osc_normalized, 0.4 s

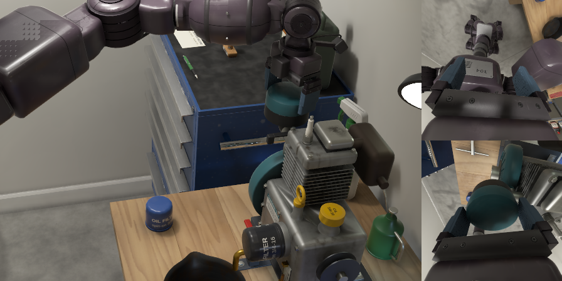R 593 -637 1237, 0 0 -100, -43 -90 0, 94. L 312 -62 1451, 0 0 -100, 0 -100 0, 94. Camera -422 -995 1907, 71 37 -60, 50 -87 5

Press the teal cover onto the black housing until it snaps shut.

[-0.131, 0.065, 0.295, 0.000, 0.000, 0.000, -1.00, 0.000, 0.000, 0.000, 0.000, 0.000, 0.000, -1.00]
